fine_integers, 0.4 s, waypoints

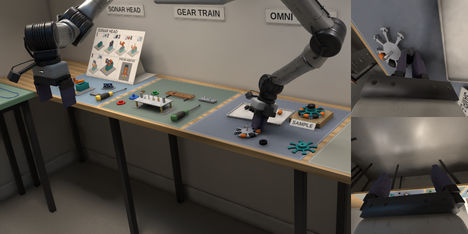R 630 -55 1204, 0 0 -100, 0 -100 0, 94. L -114 141 841, 32 -20 -93, -78 50 -38, 17. Base. Camera 1293 938 1600, -69 -60 -39, -61 78 -11
63031,-5538,120406,31413,9,4,9400,-11427,14082,84053,-13935,25593,-4960,1672,0,0,0

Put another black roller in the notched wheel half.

63034,-5540,120413,31413,9,6,9400,-11431,14082,84201,-13932,25610,-4967,3172,-4,0,-4
